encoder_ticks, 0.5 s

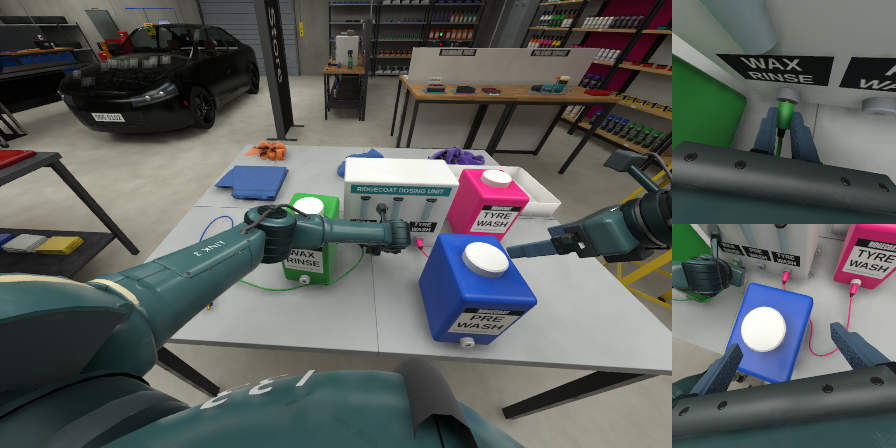R joints 119 67 -117 115 -81 51 1, 487 -231 295, 41 40 -82, 69 -73 -1, 110. L joints 69 3 -98 54 -144 81 73, 616 101 51, 47 45 -76, 25 -89 -38, 17. Torso joints 471. Base. Head 18 42. Camera 108 26 586, 71 23 -67, 31 -95 0
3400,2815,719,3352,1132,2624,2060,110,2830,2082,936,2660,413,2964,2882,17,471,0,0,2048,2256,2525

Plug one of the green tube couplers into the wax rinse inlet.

3394,2807,719,3341,1136,2622,2055,110,2826,2048,941,2556,422,2912,2835,0,471,0,0,2048,2256,2525
